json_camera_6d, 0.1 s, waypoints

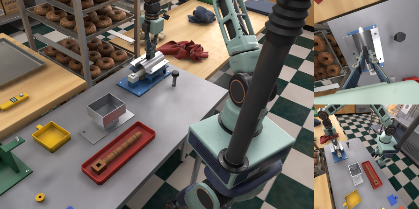R -32 -248 1315, -5 75 66, 79 44 -44, 13. Base. Camera 822, 5 -75 -66
{"arm": {"position": [-0.032, -0.248, 1.315], "rotation": [0.617, -0.498, 0.609, 0.785, 0.439, -0.437], "gripper": 0.013}, "base": [0.000, 0.000, 0.000]}

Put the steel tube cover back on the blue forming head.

{"arm": {"position": [-0.033, -0.248, 1.315], "rotation": [0.622, -0.493, 0.608, 0.781, 0.436, -0.446], "gripper": 0.000}, "base": [0.000, 0.000, 0.000]}
